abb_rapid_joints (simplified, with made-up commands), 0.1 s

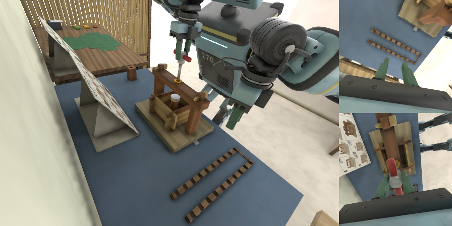R joints 148 3 -94 86 -59 91 -8, 423 60 342, -1 0 -100, -100 0 1, 29. L joints 130 62 -83 96 98 -108 -40, 497 388 294, -1 0 -100, -97 -24 1, 34. Torso joints 394. Base. Camera 849 513 567, -51 -57 -65, -80 59 11
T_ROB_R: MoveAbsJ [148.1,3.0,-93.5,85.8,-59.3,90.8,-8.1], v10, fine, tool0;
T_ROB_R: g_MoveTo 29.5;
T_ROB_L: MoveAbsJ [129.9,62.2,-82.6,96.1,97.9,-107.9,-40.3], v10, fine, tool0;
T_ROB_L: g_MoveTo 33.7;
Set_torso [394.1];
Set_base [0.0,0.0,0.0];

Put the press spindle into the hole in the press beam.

T_ROB_R: MoveAbsJ [148.0,3.1,-94.2,86.5,-59.3,89.8,-7.9], v40, fine, tool0;
T_ROB_R: g_MoveTo 0.5;
T_ROB_L: MoveAbsJ [129.7,62.2,-82.6,96.2,97.9,-107.7,-40.3], v10, fine, tool0;
Set_torso [395.0];
Set_base [-0.1,0.0,0.0];
